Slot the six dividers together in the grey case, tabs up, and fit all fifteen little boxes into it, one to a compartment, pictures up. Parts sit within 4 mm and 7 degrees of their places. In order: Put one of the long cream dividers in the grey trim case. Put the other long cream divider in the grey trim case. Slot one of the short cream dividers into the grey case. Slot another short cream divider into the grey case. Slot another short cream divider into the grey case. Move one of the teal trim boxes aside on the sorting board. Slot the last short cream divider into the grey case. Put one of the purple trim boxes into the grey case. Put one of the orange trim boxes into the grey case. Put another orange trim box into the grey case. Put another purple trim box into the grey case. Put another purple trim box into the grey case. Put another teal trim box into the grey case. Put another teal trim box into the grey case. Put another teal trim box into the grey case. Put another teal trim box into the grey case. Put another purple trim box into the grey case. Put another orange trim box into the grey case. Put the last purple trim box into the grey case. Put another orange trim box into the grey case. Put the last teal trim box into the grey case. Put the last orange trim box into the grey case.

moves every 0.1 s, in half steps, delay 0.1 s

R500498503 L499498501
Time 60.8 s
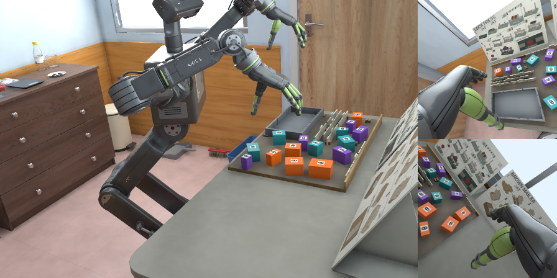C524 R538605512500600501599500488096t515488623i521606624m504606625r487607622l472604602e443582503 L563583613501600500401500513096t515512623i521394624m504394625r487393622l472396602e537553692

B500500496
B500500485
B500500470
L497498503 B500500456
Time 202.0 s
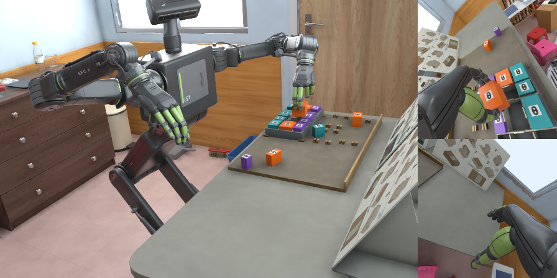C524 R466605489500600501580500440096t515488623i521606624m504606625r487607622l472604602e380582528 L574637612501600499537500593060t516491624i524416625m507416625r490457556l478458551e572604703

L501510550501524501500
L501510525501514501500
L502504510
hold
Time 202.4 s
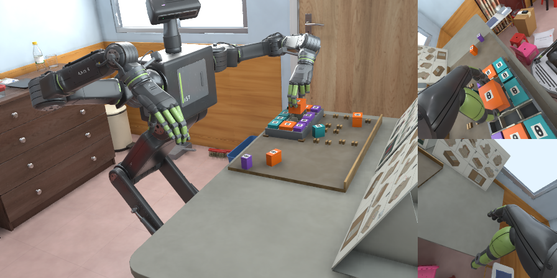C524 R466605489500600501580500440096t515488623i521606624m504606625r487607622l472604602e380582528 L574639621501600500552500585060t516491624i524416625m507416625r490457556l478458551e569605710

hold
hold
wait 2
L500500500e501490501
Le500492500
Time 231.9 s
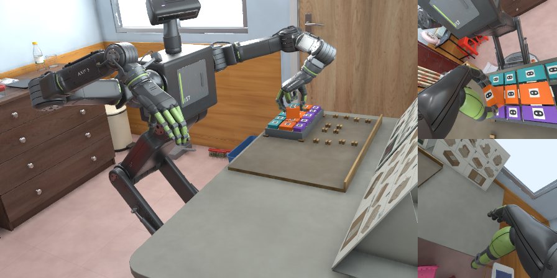C524 R466605489500600501580501440096t515488623i521606624m504606625r487607622l472604602e380582528 L568637604501600498599499485045t515483624i524423625m506423625r490458556l478459551e578591668

L555502618501550499500e497502560
L550504603501542499500e492486553
L534506575503530500500e492480536
L520508546503520500500e492482523
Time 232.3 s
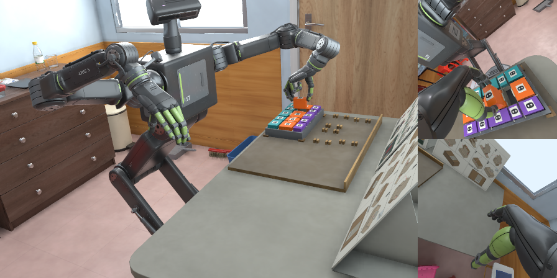C524 R466605489500600501580500440096t515488623i521606624m504606625r487607622l472604602e380582528 L579638628500600498589499454045t515483624i524423625m506423625r490457556l478458550e577590682

L511506521
L503500506
hold
hold
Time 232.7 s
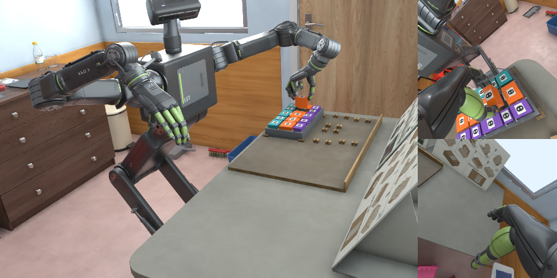C524 R466605489500600501580501440096t515488623i521606624m504606625r487607622l472604602e380582528 L581639632500600499585499448045t515483624i524423625m506423625r490457556l478458550e577588684

L500506503497500500500
L500516503
L500524503
L501530501500502500500
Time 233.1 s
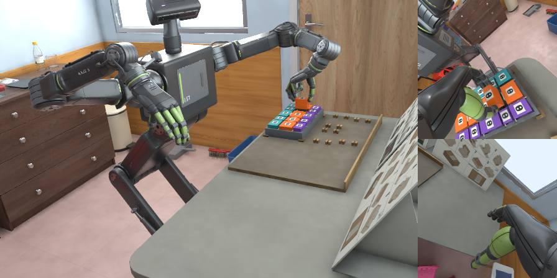C524 R466605489500600501580501440096t515488623i521606624m504606625r487607622l472604602e380582528 L581641632500600498585499448045t515483624i524423625m506423625r490457556l478458550e577589685

L501530501
L499524501
L500516503
L500510503
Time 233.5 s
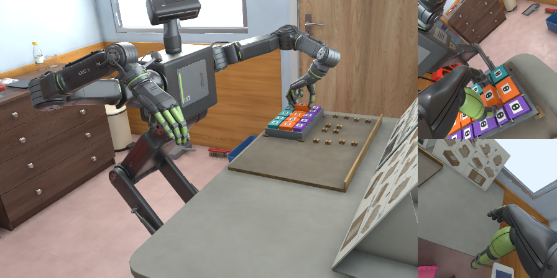C524 R466605489500600501580501440096t515488623i521606624m504606625r487607622l472604602e380582528 L581647632500600498585499447045t515483624i524423625m506423625r490457556l478458550e577592684

hold
L499500501
hold
hold
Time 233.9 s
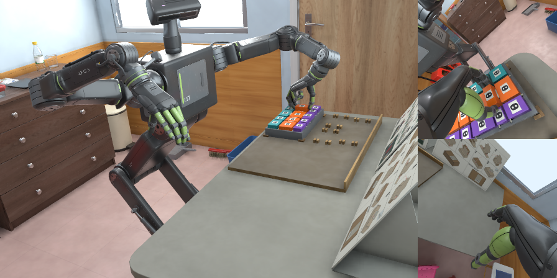C524 R466605489500600501580501440096t515488623i521606624m504606625r487607622l472604602e380582528 L581648632500600498585499447045t515483624i524423625m506423625r490457556l478458550e577592684

Lt500496500i500502500m500502500
Lt501500500i500501500m500501500
Lt500502500i500498500m500498500
Li500498500
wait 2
L500492503t500504500i500497500m500497500r500502504l500501503
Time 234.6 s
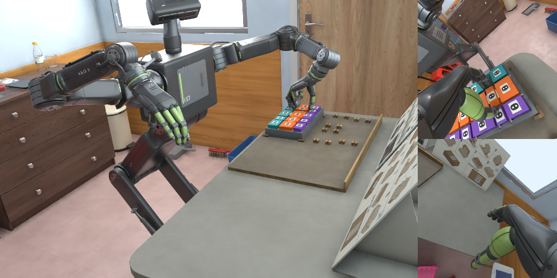C524 R466605489500600501580501440096t515488623i521606624m504606625r487607622l472604602e380582528 L581648632500600498585499447049t515485624i524421625m507421625r490457556l478458550e577592684

L500482503
L500462503t500510500i500491500m500490500r500502507l501502506e496476502
L500438506l500501503e492458503
L497418519i500494500r500500503e486450515
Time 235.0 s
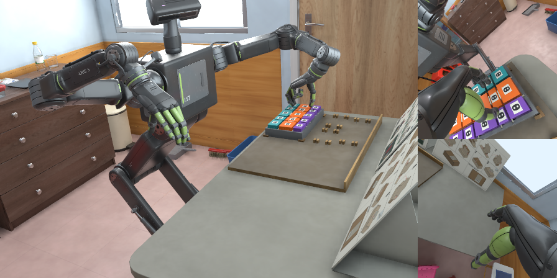C524 R466605489500600501580501440096t515488623i521606624m504606625r487607622l472604602e380582528 L581644632500600498585499447057t515489624i524417625m507417625r490459560l478460554e577590685

L495408541r500500502l501501503e477438531
L493416561503500500500r500500502e466424542
L492438568r500500502e460428547
L491464560r500500502l500500502e463448540
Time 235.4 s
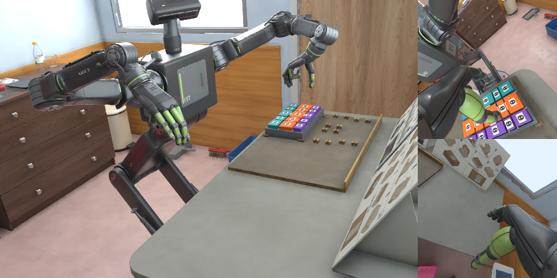C524 R466605489500600501580501440096t515488623i521606624m504606625r487607622l472604602e380582528 L580626640500600499585499447069t515495624i524411625m507411625r490459564l479461558e572576691

L493480543e476470527
L498490523e488486513
hold
L501500501
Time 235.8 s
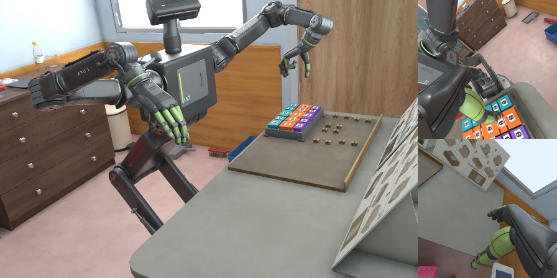C524 R466605489500600501580500440096t515488623i521606624m504606625r487607622l472604602e380582528 L578621649500600499585499447070t515496624i524411625m507411625r490459566l479461560e566569698

hold
hold
hold
hold
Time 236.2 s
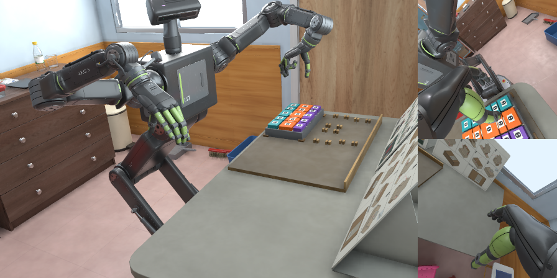C524 R466605489500600501580500440096t515488623i521606624m504606625r487607622l472604602e380582528 L579621649500600499585500447070t515496624i524411625m507411625r490459566l479461560e566569698

hold
hold
hold
hold
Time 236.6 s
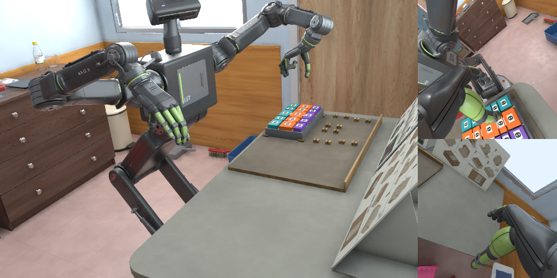C524 R466605489500600501580501440096t515488623i521606624m504606625r487607622l472604602e380582528 L579621649500600499585499447070t515496624i524411625m507411625r490459566l479461560e566568698

hold
hold
hold
hold
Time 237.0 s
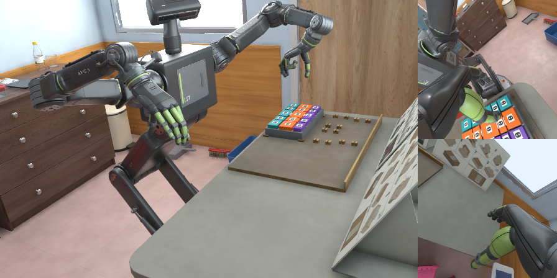C524 R466605489500600501580501440096t515488623i521606624m504606625r487607622l472604602e380582528 L579621649500600499585499447070t515496624i524411625m507411625r490459566l479461560e566568698

done
